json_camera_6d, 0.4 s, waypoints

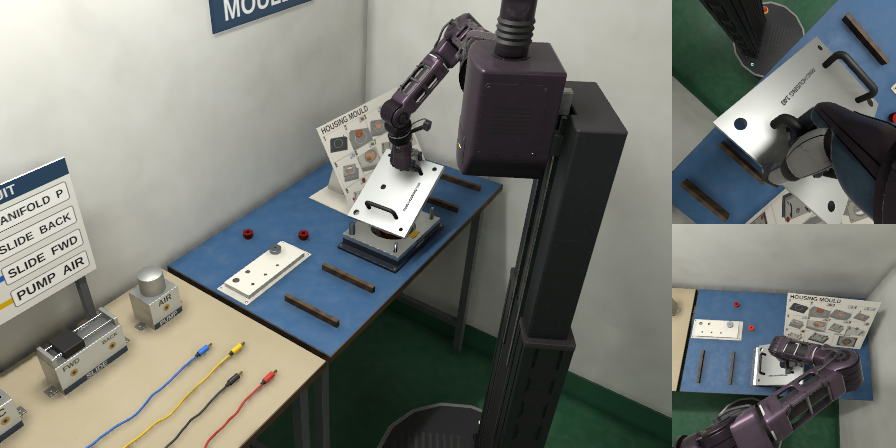R 230 -168 1742, 51 15 85, -27 96 -1, 4, tips 17 18 104, 16 37 53, 4 33 52, -8 28 53, -17 28 68. Base. Camera 1070, 0 -82 -57
{"arm": {"position": [0.230, -0.168, 1.742], "rotation": [0.818, 0.225, -0.530, -0.271, 0.963, -0.010], "gripper": 0.004, "thumb": [0.017, 0.018, 0.104], "index": [0.016, 0.037, 0.053], "middle": [0.004, 0.033, 0.052], "ring": [-0.008, 0.028, 0.053], "little": [-0.017, 0.028, 0.068]}, "base": [0.000, 0.000, 0.000]}

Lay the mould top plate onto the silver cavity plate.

{"arm": {"position": [0.216, -0.158, 1.725], "rotation": [0.824, 0.234, -0.516, -0.312, 0.947, -0.068], "gripper": 0.000, "thumb": [0.016, 0.025, 0.103], "index": [0.015, 0.036, 0.048], "middle": [0.004, 0.033, 0.052], "ring": [-0.008, 0.028, 0.051], "little": [-0.016, 0.027, 0.066]}, "base": [0.000, 0.000, 0.000]}
